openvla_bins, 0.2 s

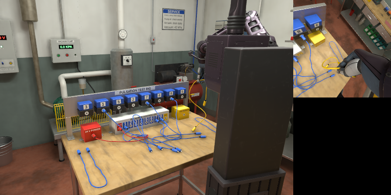R 311 -97 1263, -36 93 3, 67 24 70, 0, tips 12 35 105, 18 41 105, 4 38 105, -11 38 102, -22 40 92. Base. Camera 1414, 0 -96 -28

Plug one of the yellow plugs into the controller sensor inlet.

123 149 116 128 130 127 0 128 128 128 128 128 128 128 128 128 128 128 128 128 128 128 128 128 128
